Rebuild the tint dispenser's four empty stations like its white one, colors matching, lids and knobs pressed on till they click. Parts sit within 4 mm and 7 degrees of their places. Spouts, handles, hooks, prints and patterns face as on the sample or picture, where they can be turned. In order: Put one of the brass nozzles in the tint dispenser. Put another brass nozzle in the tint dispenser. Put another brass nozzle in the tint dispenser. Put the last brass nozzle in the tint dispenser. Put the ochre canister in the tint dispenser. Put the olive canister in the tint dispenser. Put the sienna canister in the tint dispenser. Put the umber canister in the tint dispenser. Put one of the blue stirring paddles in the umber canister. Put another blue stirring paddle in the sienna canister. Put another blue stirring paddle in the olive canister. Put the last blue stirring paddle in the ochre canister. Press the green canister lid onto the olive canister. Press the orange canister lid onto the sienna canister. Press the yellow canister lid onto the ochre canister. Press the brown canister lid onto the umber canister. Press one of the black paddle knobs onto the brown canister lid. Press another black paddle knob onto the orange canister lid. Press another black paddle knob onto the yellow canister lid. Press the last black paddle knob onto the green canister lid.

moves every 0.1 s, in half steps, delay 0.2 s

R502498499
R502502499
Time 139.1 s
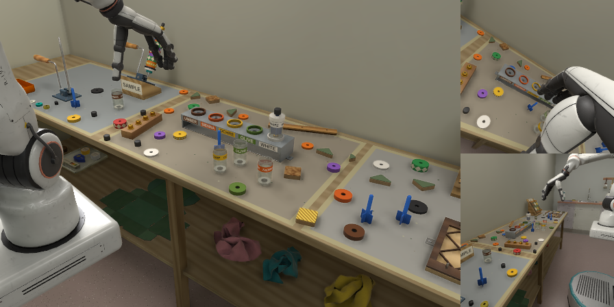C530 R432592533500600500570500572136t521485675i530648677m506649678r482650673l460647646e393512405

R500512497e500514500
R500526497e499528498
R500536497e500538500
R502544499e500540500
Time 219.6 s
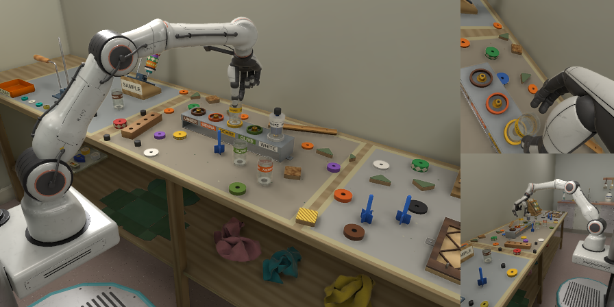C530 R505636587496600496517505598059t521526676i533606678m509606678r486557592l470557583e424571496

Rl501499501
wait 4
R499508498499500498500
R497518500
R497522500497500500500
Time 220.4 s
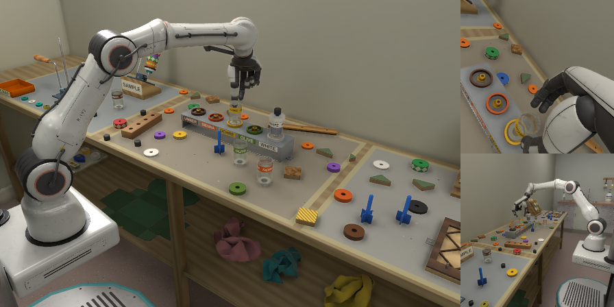C530 R505637587496600496517505598059t521526676i533606678m509607678r486557594l470555584e423571496

R497520500
R497518500499500498500
R496516498499500498500
R499510498
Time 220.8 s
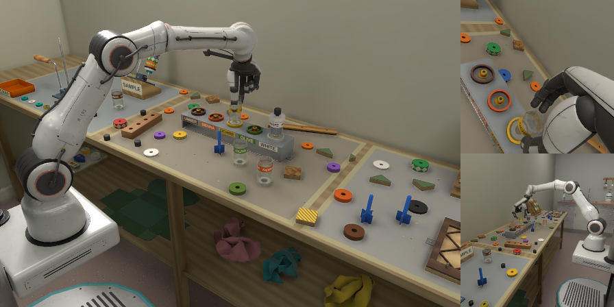C530 R505642587496600494517507598059t521526676i533606678m509607678r486557594l470555584e424571497

R499502498
hold
hold
Rt500503500i500497500m500497500
Rt500505500i500495500m500495500
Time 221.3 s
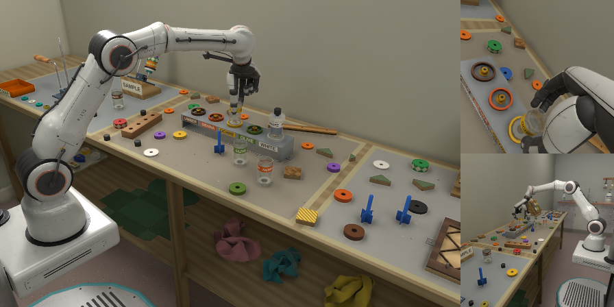C530 R505644587497600493517507598059t521526676i533606678m509607678r486557594l470555584e423571497

Rm500495500
Rt500504500i500495500m500495500
Rt500503500i500495500m500495500
Rt500503500i500495500m500495500
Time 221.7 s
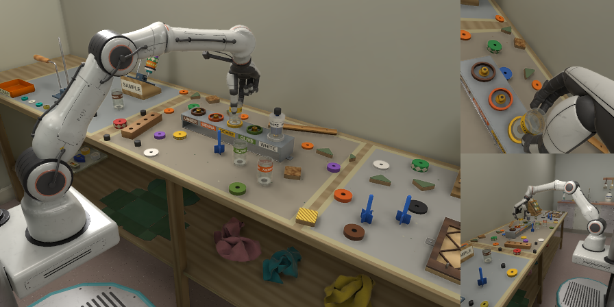C530 R505644587497600493517507598051t521530676i533602678m509602678r486557594l470555584e423571497

Rt500504500i500495500m500495500
Rt500504500i500495500m500495500
Rt500501500i500499500m500499500
Rt500508499i500497499m500497499r500500498l500500499
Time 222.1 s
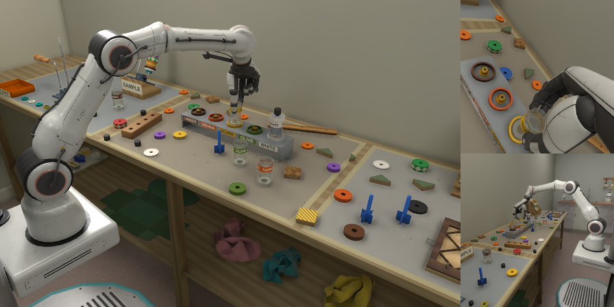C530 R505644587497600493517507598042t521533677i533596678m509596678r486557594l470555584e423571497

Rt501516496i499494498m499494497r500500496l501500496
Rt502521495i499490497m499491496r500500496
Rr500500496l501501496
Rt501519496i499489498m500490497r500500496l501501496
Rr500501496
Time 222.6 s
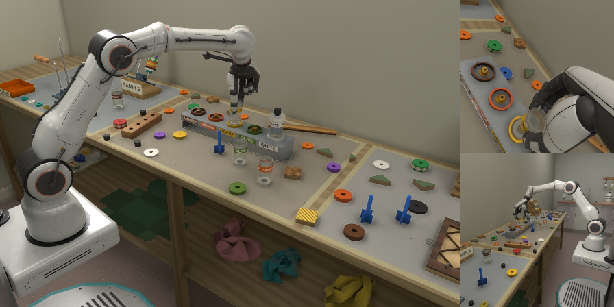C530 R505644587497600493517507598039t522535676i534595678m508595678r486557590l470556581e423571497

Rr500501496l500501497
Rt501520495r500501496l500501497
Rt502524494i498488497m500488496r500501496l500501497
R497498497502504499500t503534490i497483495m500484494l500501497
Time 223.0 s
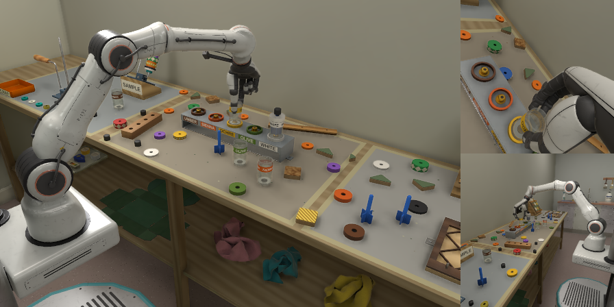C530 R505644587497600493517507598038t522535677i534595678m509595678r486557586l470557577e423571497

R498500494505506496500t503535489i497482495m499483494r499501497
R497500493505508496500t503537488i497481494m499482493r499502498l500501498
R495502494506508498500l500501499
R495504494505508496500
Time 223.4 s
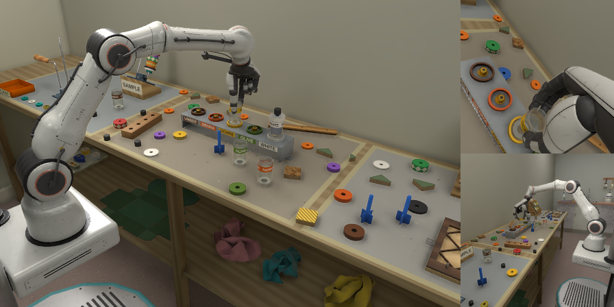C530 R505644587498600495519505598038t522536676i534594678m509594678r486558581l469558574e422569496

R495504491505508496500r500502499
R495506494505506496500
R496510495503504497500
R497512497
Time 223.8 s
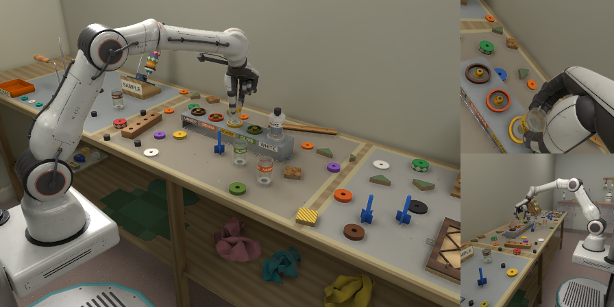C530 R504643586500600499526501597037t521536676i534594678m508595678r486560580l469559573e418566493

R497516497
R497520497
R497520497
hold
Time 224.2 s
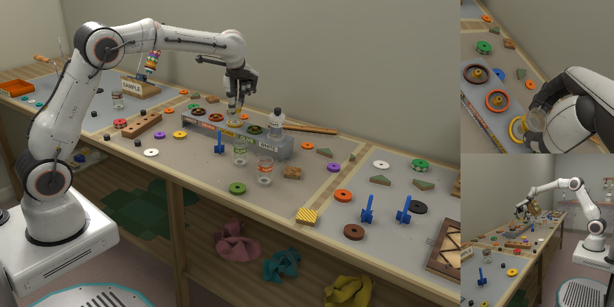C530 R504644586501600501527499596037t521536676i534594678m508595678r486561580l469559572e417565492

hold
R499510496
R499504496
R497502497
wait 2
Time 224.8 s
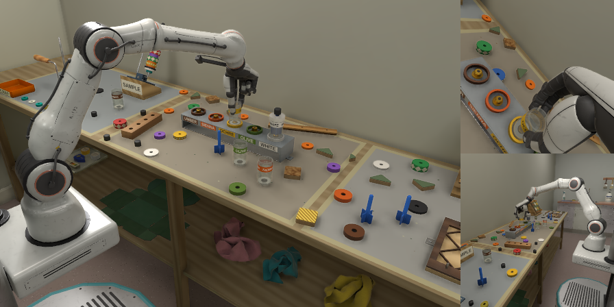C530 R504644586501600500527499596037t521536676i534594678m508594678r486561580l469559572e417565492

Rt502519496i499490498m500491497
Rt501500500i500499500m500499500
Rt500499500i500501500m500501500
Rt500499500i500502500m500502500
Rt500499500i500502500m500502500
Rt500498500i500502500m500502500
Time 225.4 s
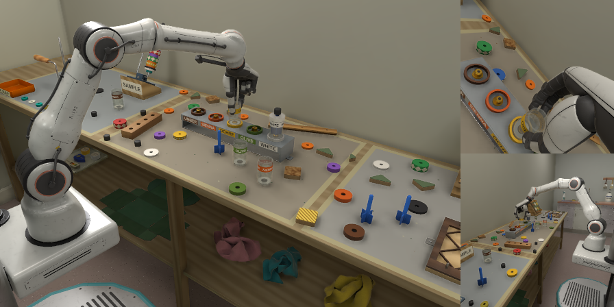C530 R504644586501600500527499596041t521534677i534595678m508595678r486561580l469559572e417565492

Rt500493500i499508500m500508500r500497504l501498503
Rt500495500r500495505l501497505
Rt500497500i500505500m500505500r500498508l501497508
Rr500499505
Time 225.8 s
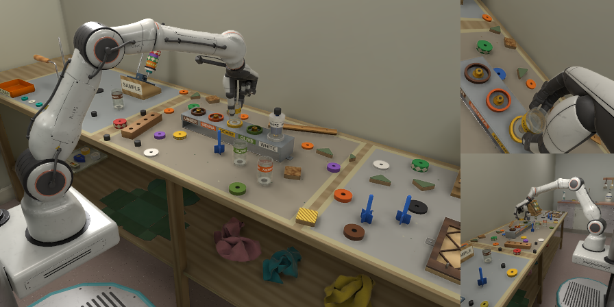C530 R504644586501600500527500596045t521532677i534598678m508598678r486561580l469559573e417565492

Rr500500504
Rr500500503l500500502
Rr500500503l500500503
Rr500500503
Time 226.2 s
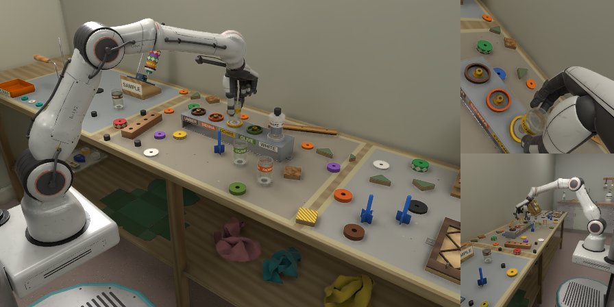C530 R504644586501600500527500596055t521528677i534604678m508605678r486557588l469556581e417565492

Rr500500503l501500502
R500486497t500498500i500503500m501503500r500500503
R500464497l501500501
R499444493500502500500t500498500
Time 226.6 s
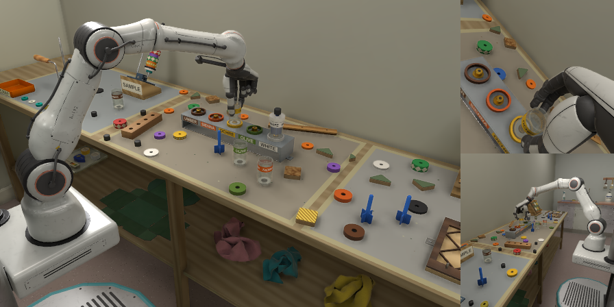C530 R504644586501600500527500596055t521528677i534604678m508605678r486557592l469556584e417565492

R500438484
R503448459500504500500
R508466424
R509486400501504502500
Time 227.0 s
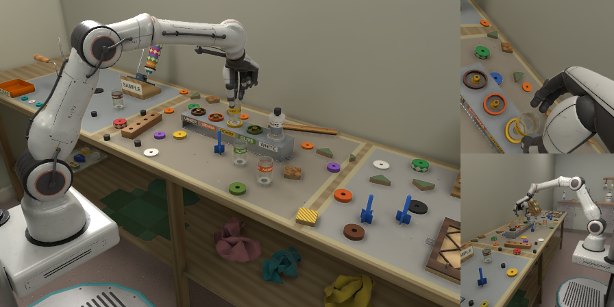C530 R504636585501600500528500596060t521526677i534607678m509608678r486557594l470556585e415564491

R508502393501504502500
R508516396498504501500
R508526396
R507542407498502501500
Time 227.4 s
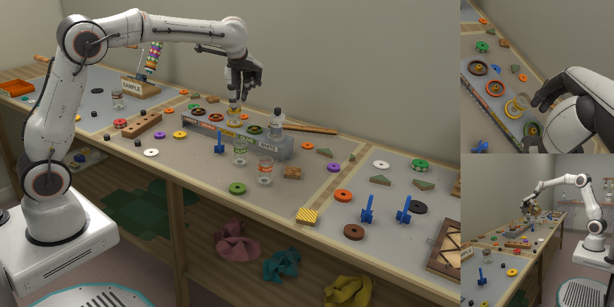C530 R505630566501600502531498595060t521526677i534607678m509608678r486557594l470556585e410558481

R504560419498504501500
R503564441
R500554469
R498538488
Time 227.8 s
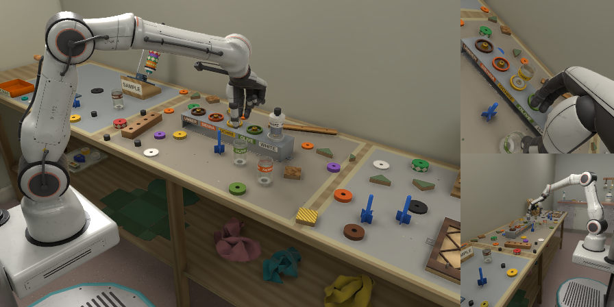C530 R507640545501600501534498594060t521526677i534607678m509608678r486557594l470556585e406556475

R497516497
hold
hold
hold
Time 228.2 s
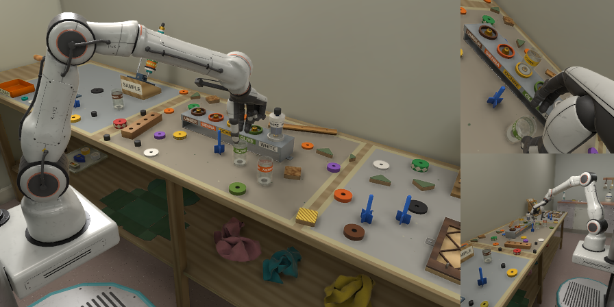C530 R507648541500600501534499594060t521526677i534607678m509608678r486557594l470556585e408556474

R500518500
R503538500
R502546499
R500540500
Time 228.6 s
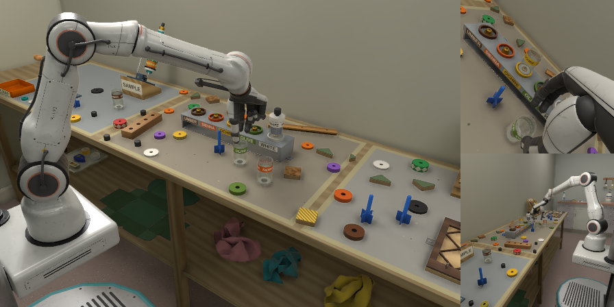C530 R508649541501600500534499594060t521526677i534607678m509608678r486557594l470556585e408557474

R499528498
R499518498
R499508498
hold
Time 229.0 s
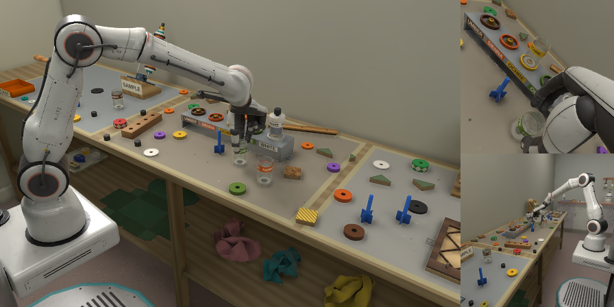C530 R508658541500600500534500594060t521526677i534607678m509608678r486557594l470556585e411558476

hold
Rt500503500i500496500m500497500
R497498500t500506500i500494500m500495500
Ri500494500m500495500
Rt500504500i500493500m500495500
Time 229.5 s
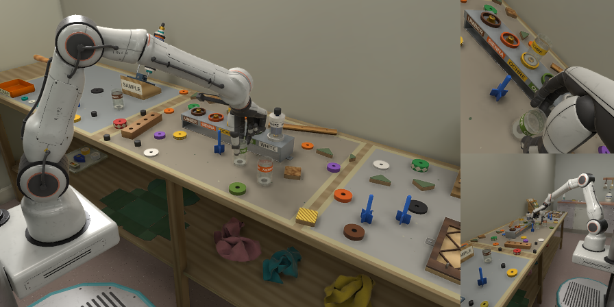C530 R508660541500600500534499594060t521526677i534607678m509608678r486557594l470556585e411558476

Rt500504500i500493500m500495500
Ri500493500m500495500
Rt500504500i500493500m500495500
Rt500499500i500498499m500495500
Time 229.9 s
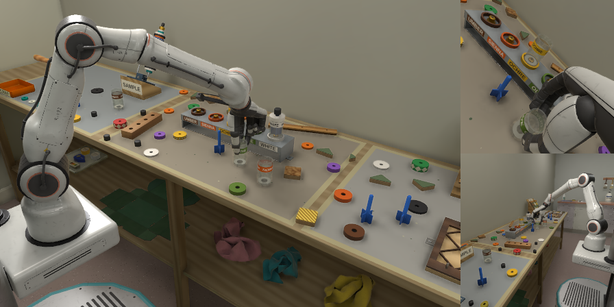C530 R508660542500600500534499594045t521532677i534598678m509600678r486557594l470556585e411558476

Rm500495500
Rt500502500i499497499m499500500
Rt501509498i499494499m500499499r500500499l500500499
Rt501513497i499493499m500498498r500500496l500500496
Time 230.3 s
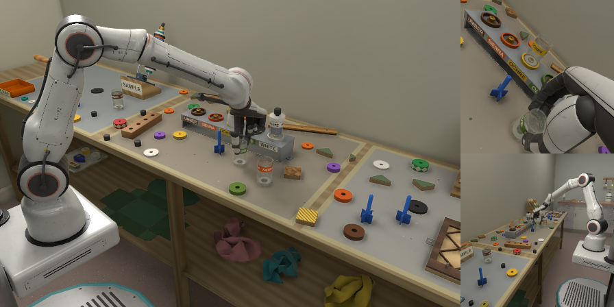C530 R508660542500600500534499594042t521532677i534594678m509595678r486557594l470556585e411558476

Rm500496499l501500496
Ri499493499m500496499r500500496l501501496
Rr500500496l501501496
Ri499492498r500500496
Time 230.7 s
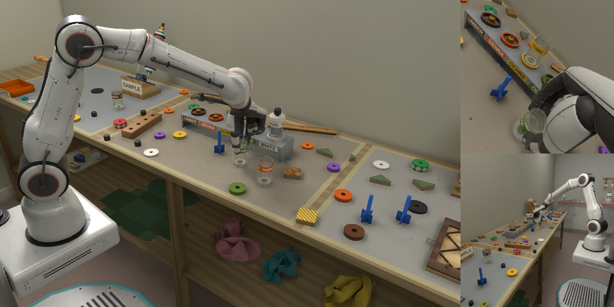C530 R508660542500600500534499594039t521534676i534594678m509595678r486557591l470556581e411558476

Rt501511498m500495498r500501496l500501497
Rr500501496l500501497
Rt501512498r500501496l500501497
Rt501513498r499501496l500501497
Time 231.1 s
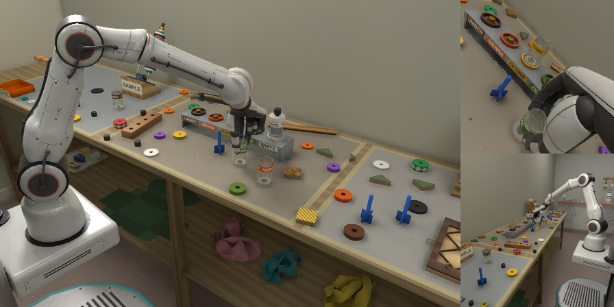C530 R508660542500600501534499594039t521534676i534593678m509595678r486557586l470557577e411558476

Rr499501497l500501497
Rr499502498l500501498
Ri499492498r500502498
Rt502514497
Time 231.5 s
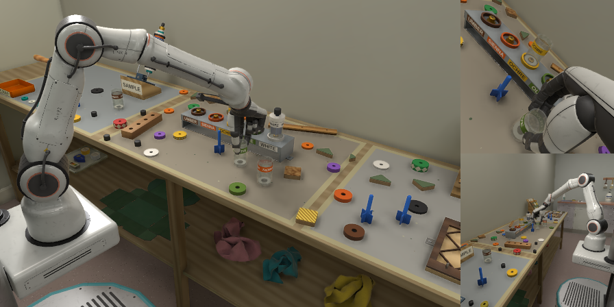C530 R508660541500600500534499594039t521534676i534593678m509594677r486558581l469559573e411558476

Rr500502499
hold
Rt502515497m499495498
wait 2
R499478498499504498500
R498454501499510498500
R501432507500520500500
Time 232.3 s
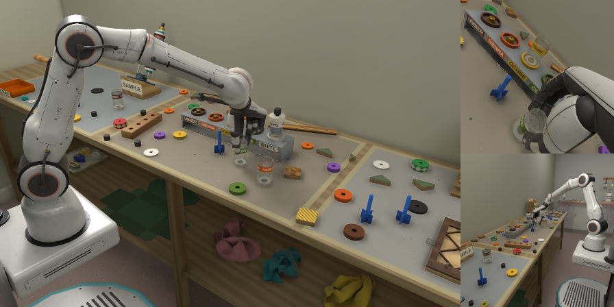C530 R508660541500600500534500594039t521534676i534593678m509594677r486561580l469559572e411558476

R504426515500530500500
R509430524500534500500
R514440533500534500500
R518452545500534500500
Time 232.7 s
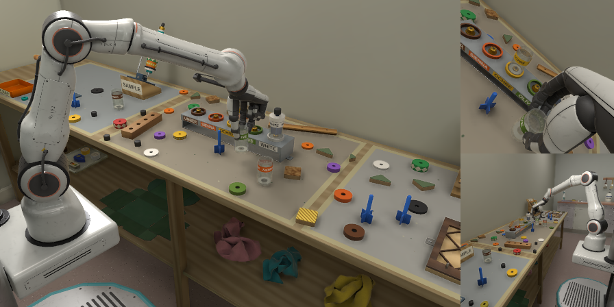C530 R509645544500600500551500586038t521534676i534593678m508594677r486561580l469559572e405556474

R524462555500536497500
R528476567500534497500
R533484576500532497500
R533496579500532500500
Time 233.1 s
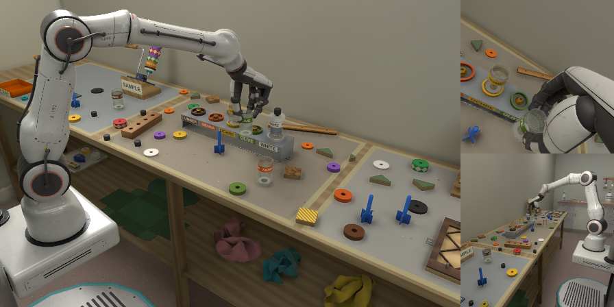C530 R513637552500600500569500572038t521534676i534593678m508594677r486561580l469559572e404556477

R531504573502532499500
R522514552500524497500
R510520528500514497500
R504514512500508497500
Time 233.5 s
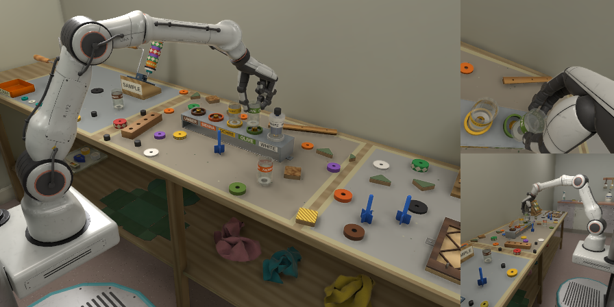C530 R521636570500600500586500551038t521534676i534593678m508594677r486561580l469559572e411561487

hold
hold
hold
R499506496500502500500t503524494i497487496m500491497r500500501l500500501
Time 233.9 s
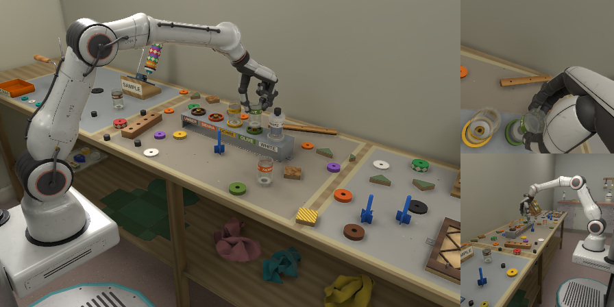C530 R522638573501600500589499546038t521534676i534593678m508594677r486561580l469559572e413563491

R501512494500504500500t504536489i497481494m500485495
R502514496t504537489i497480494r499500500
R500512497l501500499
R499510498
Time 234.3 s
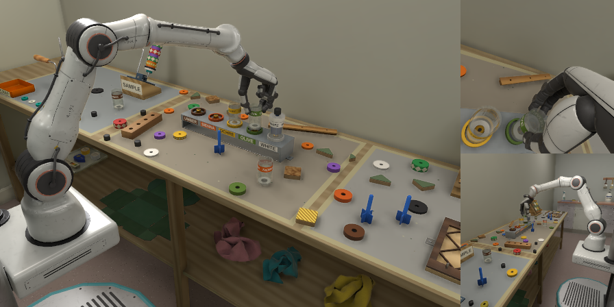C530 R522640573501600500589499545037t521535676i534593678m509594677r486561581l469559573e413563491

R499510498m499485494r500501499
R499514498
R497518497
R497524497
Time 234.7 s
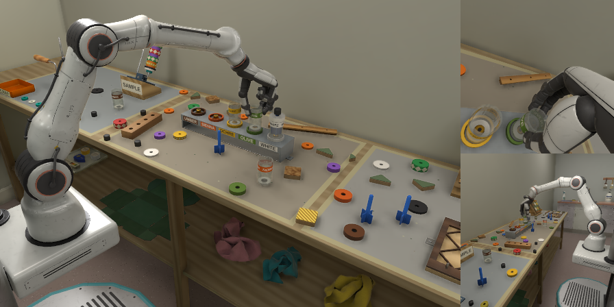C530 R523641573501600500589499545037t521535676i535593678m509594677r485561580l469559572e413563491

R497528497
R497534497
R499538496
hold
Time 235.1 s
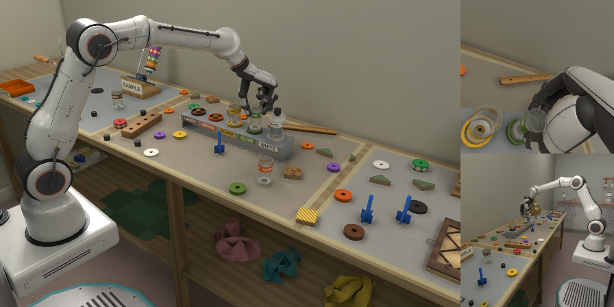C530 R522642573502600501589498545037t521535676i535593678m508594677r486561580l469559572e413563491

hold
hold
R500524497499500506500
R503524497499500508500
R503524500495500507500
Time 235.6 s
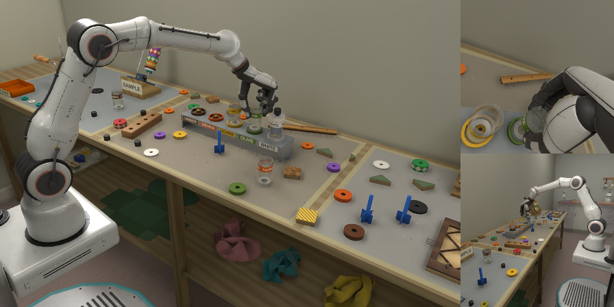C530 R523643573502600501589498545036t521535676i535593678m508593677r486561580l469559572e414563491

R500524503490500503500
R494524502492500499500
R491524502495500494500
R490524498498500491500
